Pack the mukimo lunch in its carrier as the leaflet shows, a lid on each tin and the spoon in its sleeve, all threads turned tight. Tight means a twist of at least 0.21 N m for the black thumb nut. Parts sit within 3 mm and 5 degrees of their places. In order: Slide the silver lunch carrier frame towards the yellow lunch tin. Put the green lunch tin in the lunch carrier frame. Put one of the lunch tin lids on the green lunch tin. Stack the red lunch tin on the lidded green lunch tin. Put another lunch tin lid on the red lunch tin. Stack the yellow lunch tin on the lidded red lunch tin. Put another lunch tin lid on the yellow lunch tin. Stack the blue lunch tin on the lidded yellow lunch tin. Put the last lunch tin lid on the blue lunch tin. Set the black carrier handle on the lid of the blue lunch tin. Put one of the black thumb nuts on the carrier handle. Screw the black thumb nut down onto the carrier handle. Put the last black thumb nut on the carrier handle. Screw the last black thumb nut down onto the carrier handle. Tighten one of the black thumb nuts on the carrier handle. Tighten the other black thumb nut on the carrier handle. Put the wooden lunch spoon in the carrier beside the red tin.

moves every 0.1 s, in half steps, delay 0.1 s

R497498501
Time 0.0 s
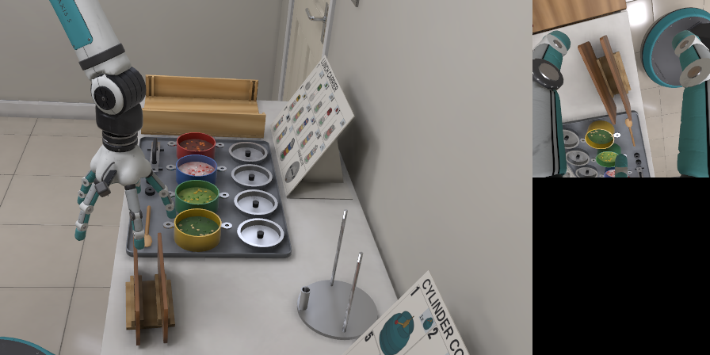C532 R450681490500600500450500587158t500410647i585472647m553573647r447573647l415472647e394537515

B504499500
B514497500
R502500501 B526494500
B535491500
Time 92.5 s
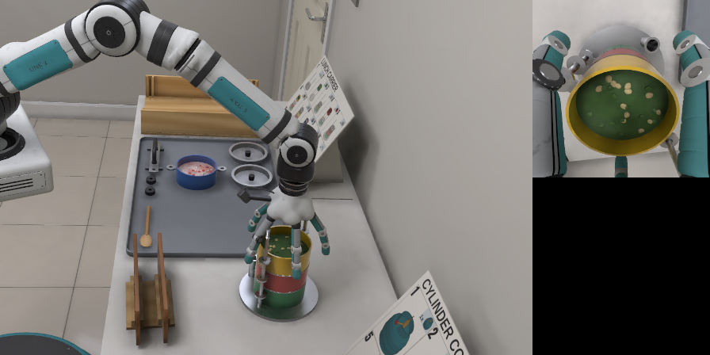C532 R530716521500600502583499556158t500412647i585472647m552572647r448572647l416473649e441605532

R497404501t500508499i490503499m494492499r506492499l506502497
R497400501t500506500i490503500m494491500r506492500l506502499
R496412502t500505500i490503500m494491500r506492500l508502500
R497438521500502500500t500504500i490503500m494491500r506491500l509503500
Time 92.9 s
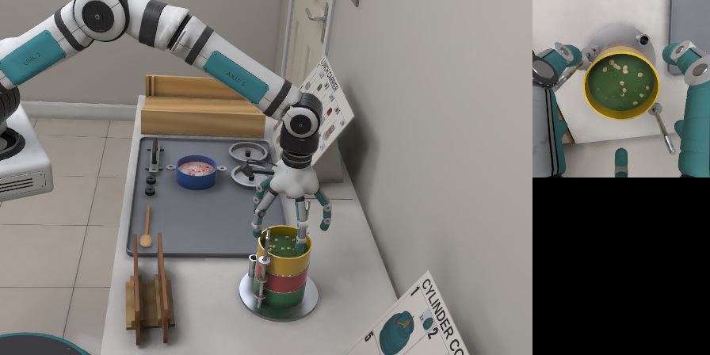C532 R530698521500600502583499556134t500426647i573476647m545562647r456561647l426476647e436598533

R494464554500504500500t500505500i489503500m493491500r506491500l511503500
R490482585499506502500t500506500i489504500m493491500r507491500l511504500
R488492601499508502500t500507500i489504500m493491500r507491500l511504500
R487498606500510500500t500508500i489504500m493491500r507491500l511504500
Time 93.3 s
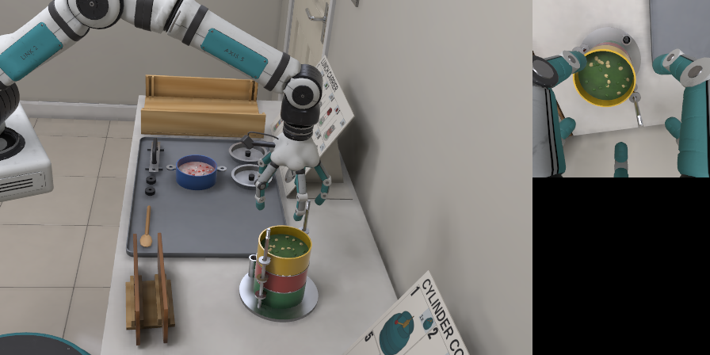C532 R529689532500600501584499554113t500432647i560480647m537551647r463550647l438480647e433594538

R485502607500510500500t500508500i489504500m493491500r507490500l511503500
R485508607500508500500t500508500i489503500m493490500r507490500l511503500
R485514607501508498500t500508500i489503500m493490500r507490500l511503500
R484520604503510499500t500509500i489504500m493490500r507490500l511504500
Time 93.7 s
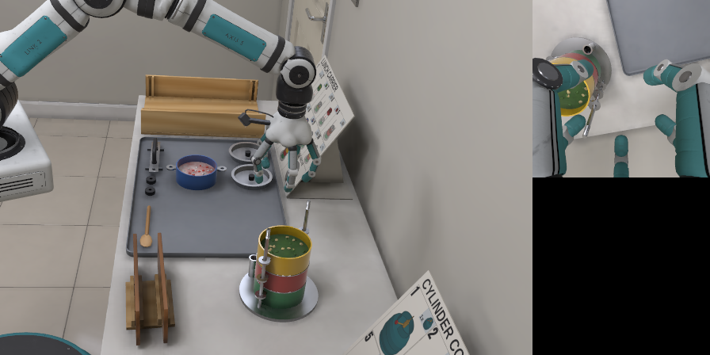C532 R527690555500600500588500548088t500442647i547485647m529540647r472539647l451484647e431593547

R482524603502510501500t500510500i489504500m493490500r507490500l511504500
R481532600500510500500t500511500i489504500m493491500r506491500l511504500
R481538597500510500500t500511500i495502500m497496500r503496500l511504500
R480542595500510500500t500511500i495502500m497496500r503497500l505502500
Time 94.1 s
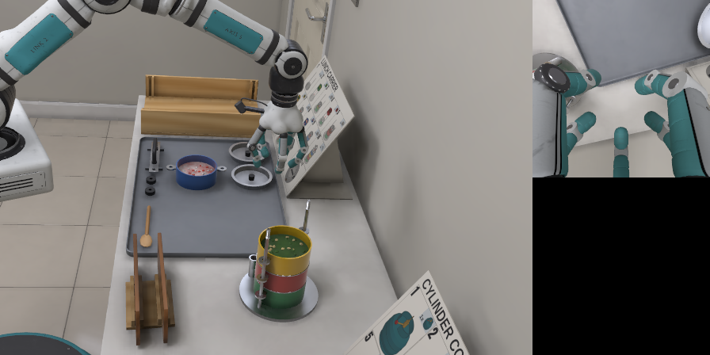C532 R523696577500600500591500541061t500454647i534489647m521529647r480528647l464488647e431594556

R480544595501510498500t500511500i497501500l504501500
R479548592501510498500t500504499i495501498m497495498r503495498l506502498
R480552590502512501500t500513495i480506491m488483491r512483491l521506491
R480552590502512501500t500503500i499500500m500499500r499500500l501500500
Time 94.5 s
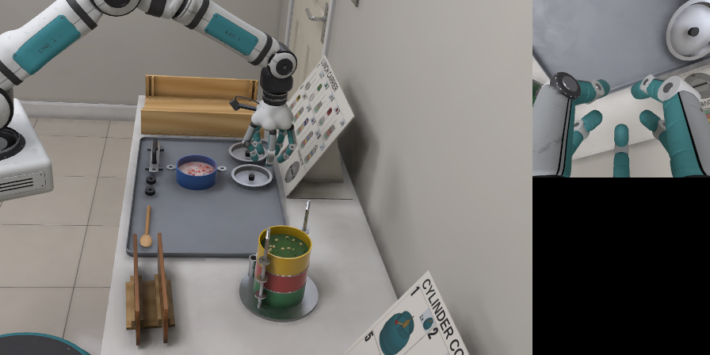C532 R519706598500600500594500534046t500466647i529491646m518524647r483524647l471491647e433599566

R480552590500510500500t500504499i496501499m498497499r502497499l504501499
R480552590501510498500t500498502i509497504m506508504r494509504l490497504
R481556588501512498500t500499501
R481560584501512498500
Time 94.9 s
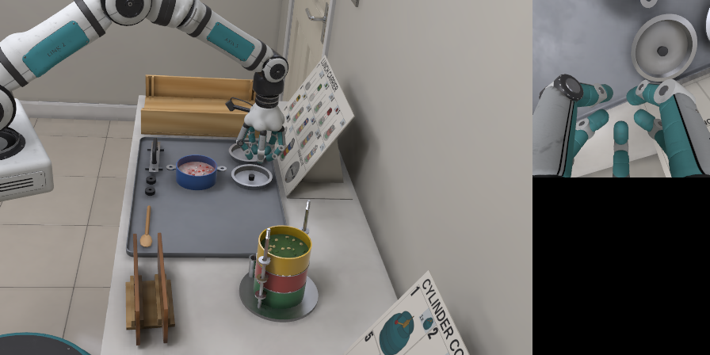C532 R515717618500600500596500526035t500471645i523493644m514519644r486519645l478493645e435607576

R483566578500510500500i503499501
R487566562502508501500
R491564539
R495546516501502498500
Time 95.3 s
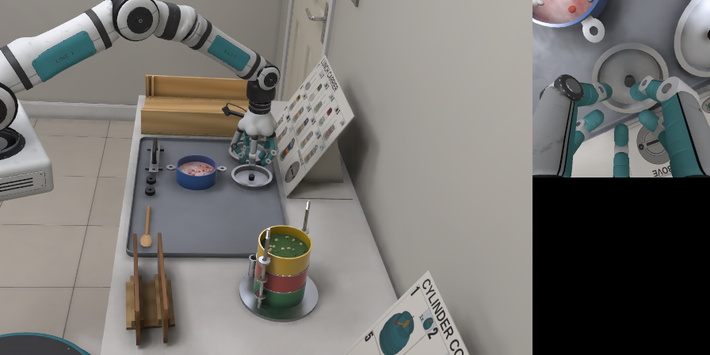C532 R512732635499600499598501519043t500470646i528491646m517524646r483524646l472491646e437620586

R498520503
hold
hold
hold
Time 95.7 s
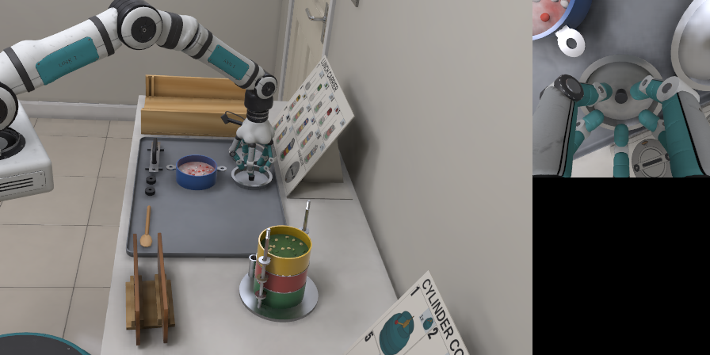C532 R512738637500600499598500518044t500470646i528491647m517524646r483524646l472491646e438624588

hold
hold
R500498496
R501498494
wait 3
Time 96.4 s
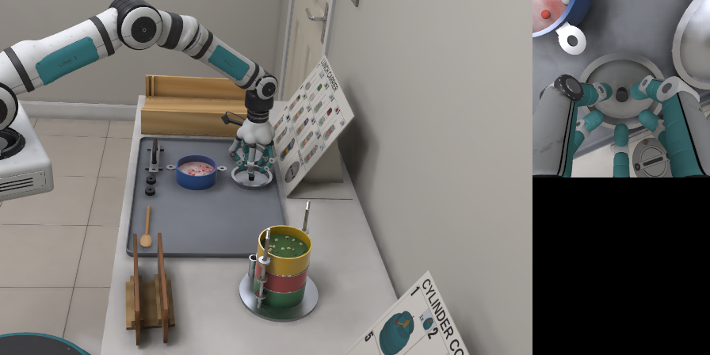C532 R512738637500600500598500518044t500470646i528491647m517524646r483524646l472491646e438624588

R498516499t500503500i497501500m498498500r502497500l503501500
R500532500t500507500i493502500m496495500r504495500l506502500
R500538500t500509500i490503500m494492500r505492500l509503500
R498532499t500511500i489504500m493491500r506491500l511504500
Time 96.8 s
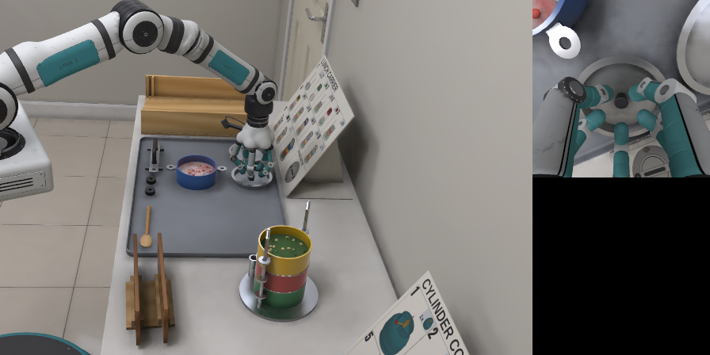C532 R512743637500600500598500518036t500475647i525492647m515521647r485521647l475492647e439627589

R498518496t500511500i489504500m493490500r507490500l511504500
R499506497t500507500i494502500m496494500r504494500l507502500
Rt500504498i493502497m496494497r504494497l507502497
Rt500508494i488504492m493490492r507491492l512504492
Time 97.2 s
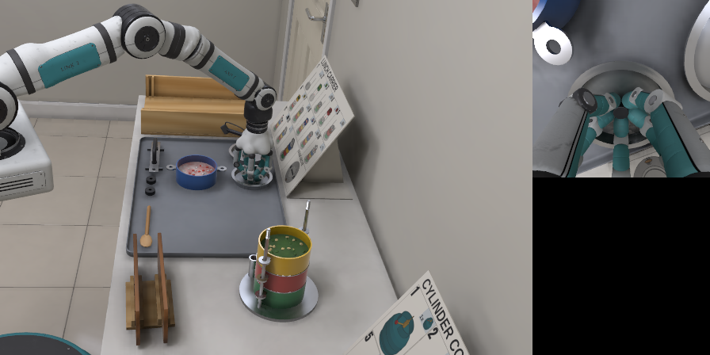C532 R512746637500600500598500518015t500485647i515495647m509512647r491513647l485495647e440629589

Rt500512492i483506488m490486488r510486488l517505488
Rr509487490
Rt500510494i485505490m491487490r509488491l515505490
Rm491487491
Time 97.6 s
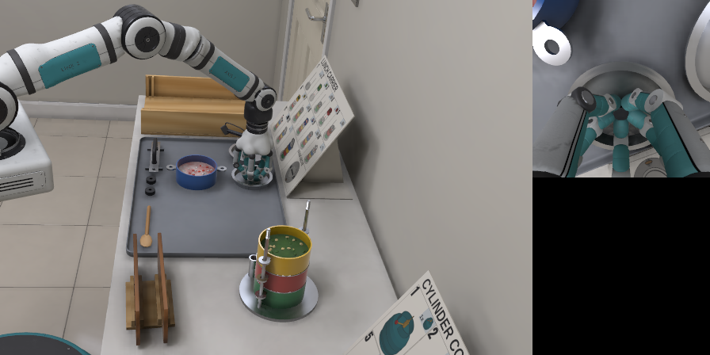C532 R512747637500600500598500518012t500486645i513496645m508511645r491511645l486496645e440630589

Ri485504491
R499492497
R499478497
R499458497
R500428493
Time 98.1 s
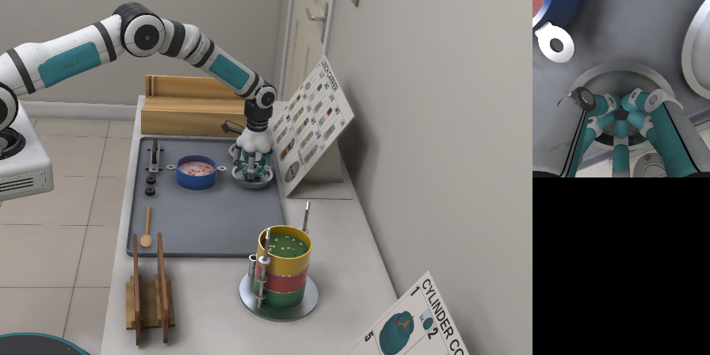C532 R512744637500600500598500518012t500486645i513496645m508511645r492511645l486496645e440628589

R501406482
R506402457
R510412434502502501500
R514424416
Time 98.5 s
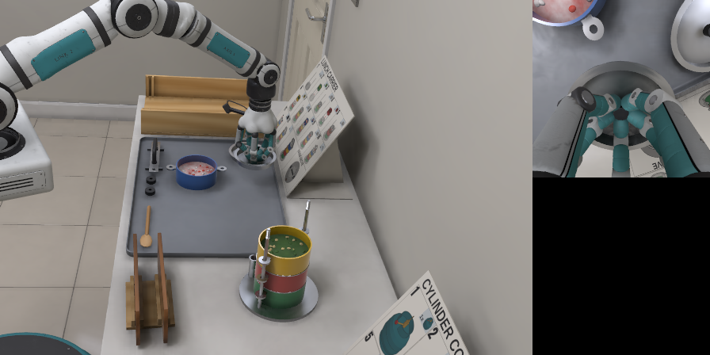C532 R513725631500600500598500518012t500486645i513496645m508511645r492511645l486496645e436616585

R516434408500502500500
R517442403497502501500
R516446401499502502500
R515452398499504502500
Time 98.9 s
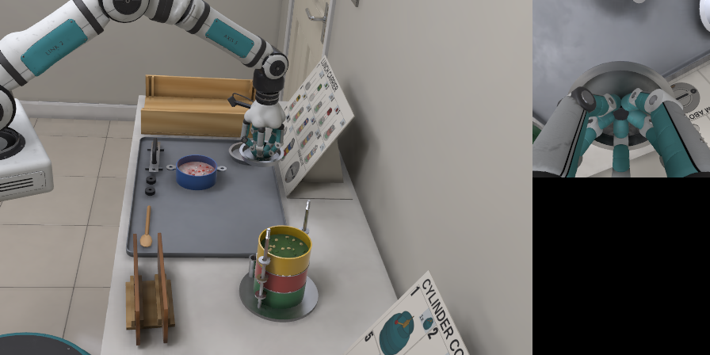C532 R517712612500600500599500516012t500486645i513496645m508511645r492511645l486496645e434604574

R516456396
R517458394500502500500
R517458394500504500500
R517458394
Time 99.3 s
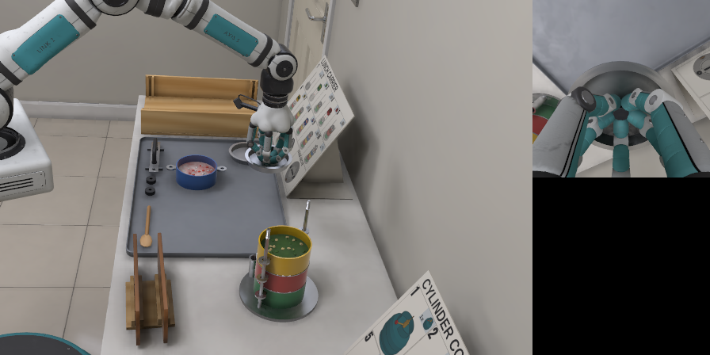C532 R520703589500600501599500514012t500486645i513496645m508511645r492511645l486496645e432597563

R514460395498504499500
R514462395
R514460395500504500500
R516458396499506502500
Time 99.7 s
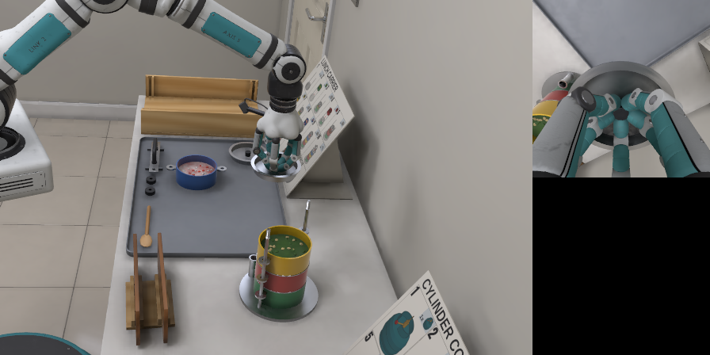C532 R524694567500600500599500511012t500486645i513496645m508511645r492511645l486496645e431593553

R514458395499508502500
R514460395498508499500
R513466394498510499500
R512482391500512500500
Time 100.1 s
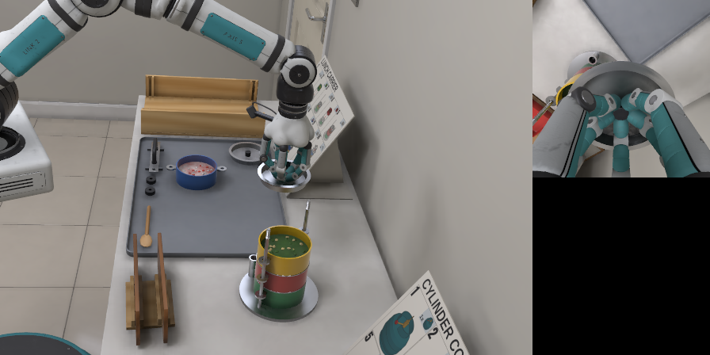C532 R528686544500600500600500506012t500486645i513496645m508511645r492511645l486496645e430592544

R511502393500512500500
R512516412500510500500
R508524438498506499500
R503516467
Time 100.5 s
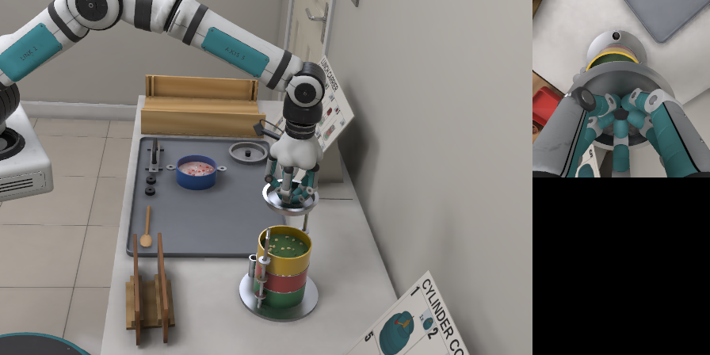C532 R530687524500600501600500498012t500486645i513496645m508511645r492511645l486496645e433595535

Ri484503491m492487491r509489492l515504491
hold
hold
R497498501
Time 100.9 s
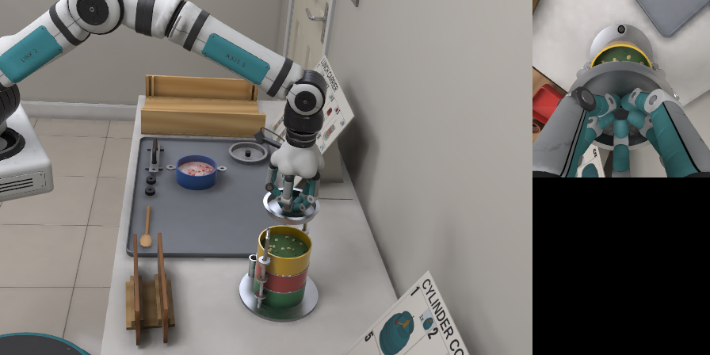C532 R531689521500600500600500497012t500486645i513496645m508511645r492511645l487496645e434596534

hold
hold
R496498502
hold
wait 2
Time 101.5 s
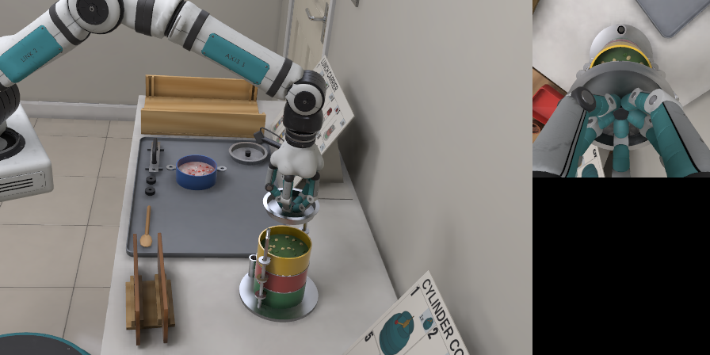C532 R531689521500600500600500497012t500486645i513496645m508511645r492511645l487496645e434596534

R494522503
R493552505502500501500
R493574505
R496580502
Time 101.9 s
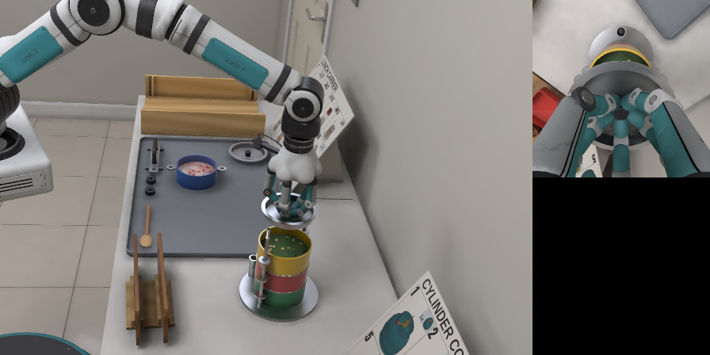C532 R530695522500600500600500497012t500486645i513496645m508511645r492511645l487496645e435597534

R497566501
R497546501
R498528499
R496522500
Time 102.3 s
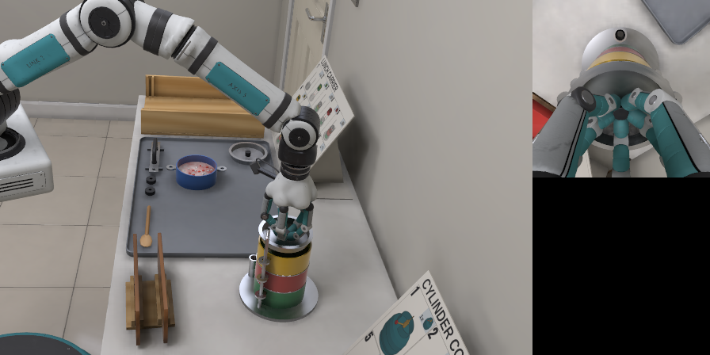C532 R530709522500600501600500497012t500486645i513496645m508511645r492511645l487496645e439602533

R497518501
R497520501i485503491r509487491l517503490
R497518501
Ri486505491m491487490r510486489l517505489
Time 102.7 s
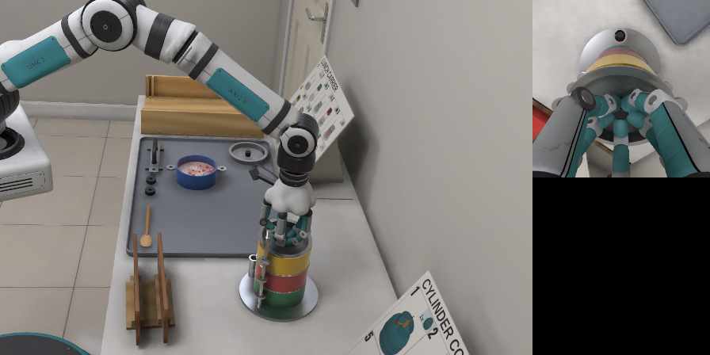C532 R530712522500600501600500497012t500487644i512496645m508511645r491512646l486496646e440603533

hold
hold
R497508501
R498500499
R498492499
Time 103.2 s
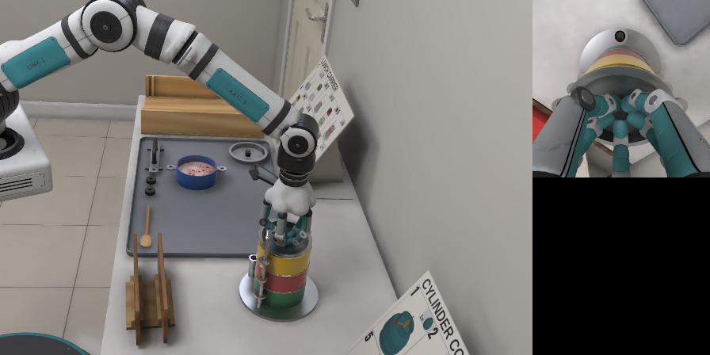C532 R530712522499600501600501497012t500487644i512496644m507511645r491512646l486496646e440604533

R499486497
R498486499
Rt500510495i485504491m491487491r510488491l516505490
hold
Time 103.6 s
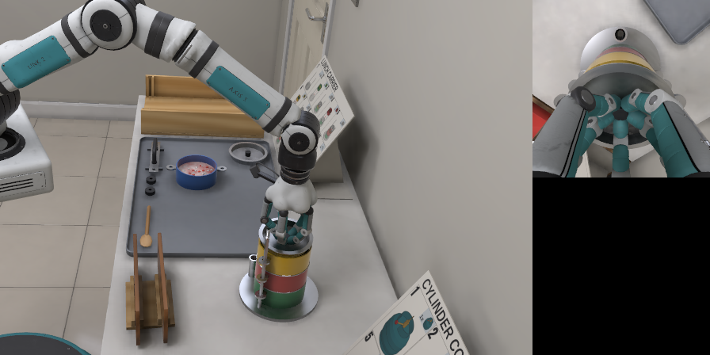C532 R530710522500600501600500497012t500486645i512496645m508511645r491511645l486496646e440603533

hold
R500496500494500499500
R500496500490500497500
R499496502492500498500
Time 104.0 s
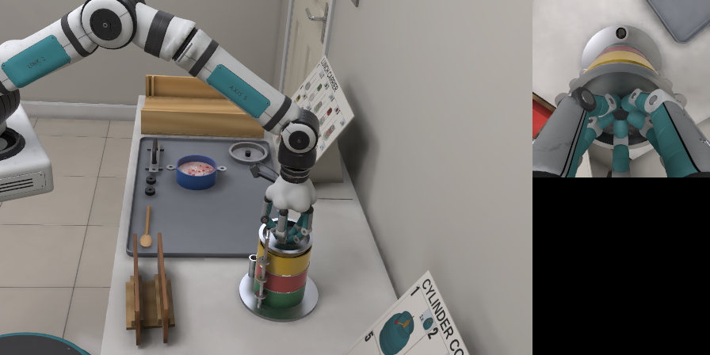C532 R530710522500600498600500497012t500486645i512496645m508511645r491512645l486496646e439602534

R497498501494500499500
R497508501
R497516501
R497520501t500511494i484504490m492487491l515505491
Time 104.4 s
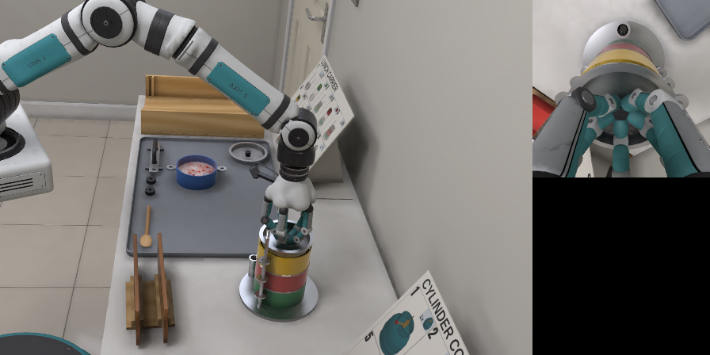C532 R530711522501600494600499497012t500486645i512496645m508511645r491512645l486496646e439602535

R498516499
R497508501
hold
hold
R497500501500502500500t500508496i487503493m494490494r507491494l512504494
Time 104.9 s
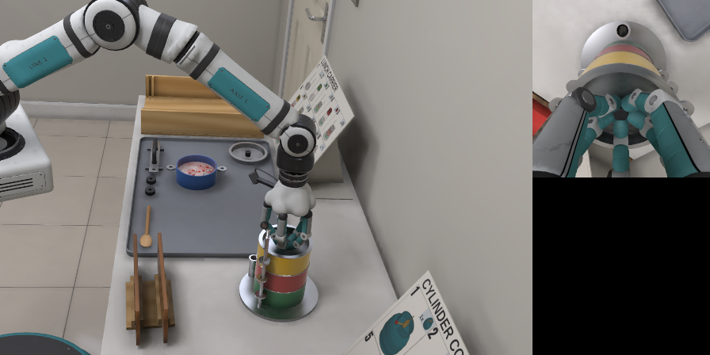C532 R530714522501600494600499497012t500487645i512496645m508511645r491512646l486496646e440603535

Rt500503499i496501498m498496498r502497498l504501498
Rt500499500i501500500m500501500r500501500l499500500
R496496500
R497478498t500499500i501500500m501501500r500500499
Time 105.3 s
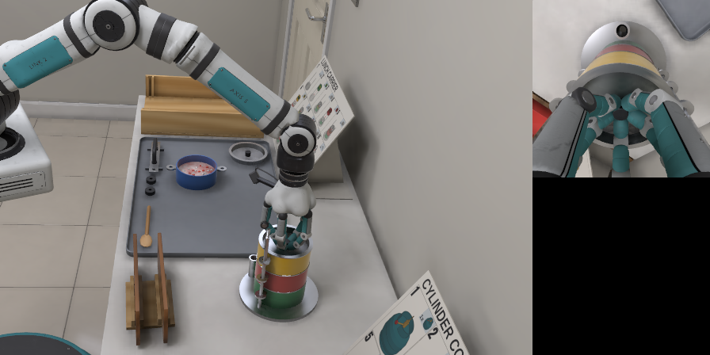C532 R530714522501600494600499496014t500486645i513496645m508512645r490513646l485496646e440604535

R498454499503498499500t500499499r500500499l500500499
R498424499504498500500t500497499i502499499m502502499r498502499l498499499
R497406501506500501500t500493500i508497500m504505500r496506500l492497500
R497410501506500501500t500489502i513495501m507509501r494509501l489496501
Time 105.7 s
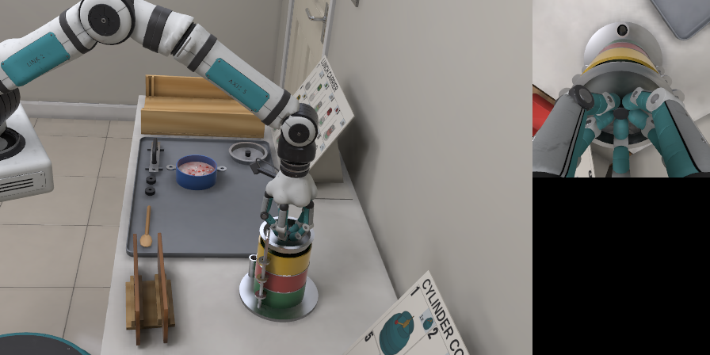C532 R530708522501600496600499497017t500484645i515496646m509513646r490514646l484496646e438600535

R496430507506500501500t500487501i514495501m508511501r493510501l488496500
R485462530503502502500t500487501i512496501m508511501r493510501l489496501
R472488560t500488501i511496501m508510501r493510501l489496501
R461506584500502500500t500489501i511496501m508510501r493510501l489496501
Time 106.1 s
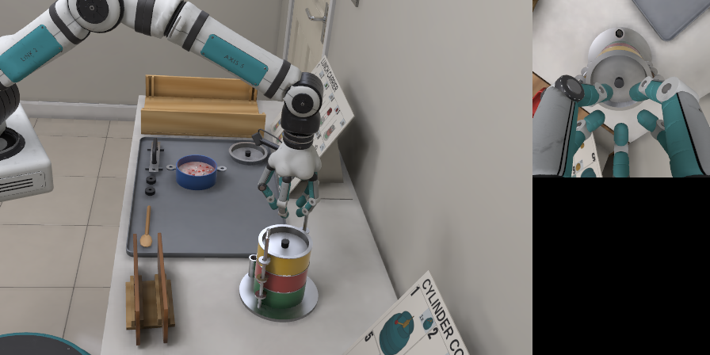C532 R529691525500600500600500497044t500469646i529491646m517524646r482524646l471491646e433595535

R456512592t500489500i512496500m507510500r493510500l488496500
R456516597500502500500t500489500i512496500m507510500r493510500l488496500
R456518597500504500500t500489500i511496500m507510500r493510500l488496500
R454518596502504501500t500489500i511496500m507510500r493510500l489496500
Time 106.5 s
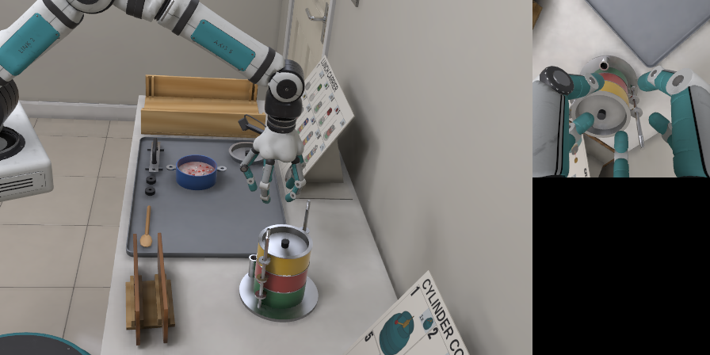C532 R521694544500600499600500495073t500455647i542486647m526536647r474536647l458487647e428589543

R455520594502504501500t500489500i511497500m507510500r493510500l489496500
R455522594t500489500i512497500m507509500r493510500l489496500
R455524594500504500500t500489500i512497500m507509500r493509500l489496500
R456528592500504500500t500489500i511496500m507509500r493509500l489496500
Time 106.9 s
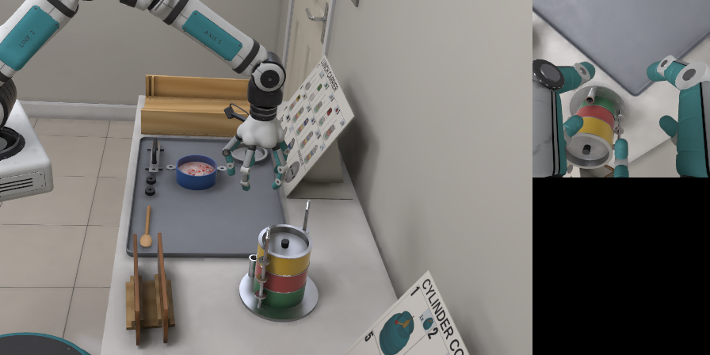C532 R512698565500600500600500492102t500441647i555482647m534548647r466548647l445482647e423586551

R455534590503506499500t500489500i511496500m507510500r493509500l489497500
R453540586503508499500t500489499i511496499m507510499r493510499l489497499
R450546582502508501500t500488499i511496499m507509499r493510499l489497499
R450548582502506501500t500489500i511496500m507509500r493509500l489496500
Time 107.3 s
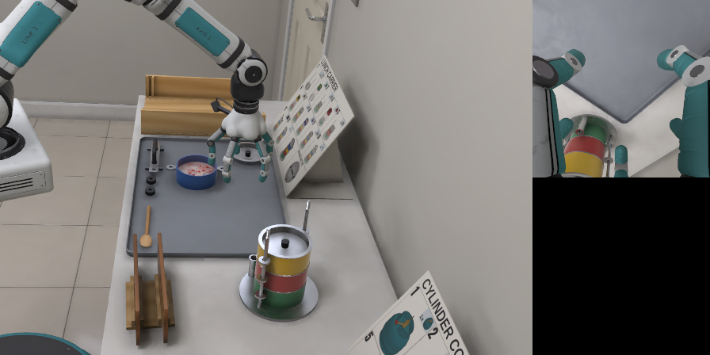C532 R502706584500600500599500488130t500427647i569478647m543559647r457559647l431478647e421586559

R450544582500506500500t500492501i511496500m507509500r493509500l489496500
R448540581500506500500t500493500l492497500
R446538582m502503500
R447536583503504499500i501500500
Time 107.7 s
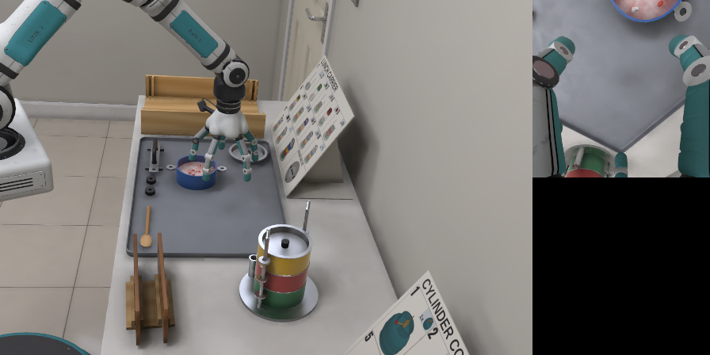C532 R491716603500600499599500483157t500415647i583473646m551570647r449570647l417473647e421588568

R446536585
R446536585502504501500
R450536582
R458534568500502500500
